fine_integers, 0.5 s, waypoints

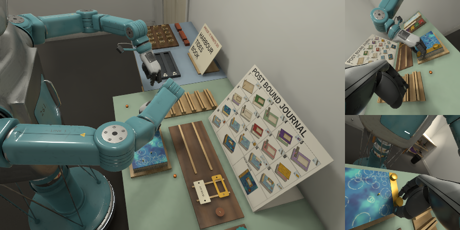R 498 -58 63, 9 -9 -99, -68 72 -13, 31, tips 15 24 125, 22 70 125, 4 70 125. L 537 117 127, 0 0 -100, -47 88 0, 0, tips 21 -44 80, 17 -46 124, 6 -44 75. Base. Camera 425 -648 781, 17 65 -74, 97 -25 1
49764,-5792,6304,-11457,28644,-1853,3118,1527,2362,12458,2154,6978,12532,356,6983,12521,53690,11746,12679,7556,-30466,14,0,2144,-4396,8024,1749,-4619,12398,577,-4379,7479,0,0,0

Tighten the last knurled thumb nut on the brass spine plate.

49827,-5823,6168,-25087,16926,-1215,2135,1527,2962,12458,2154,6478,12532,456,6483,12521,53658,11731,12683,7553,-30468,31,0,2143,-4407,8008,1725,-4731,12477,575,-4379,7470,-1,14,8
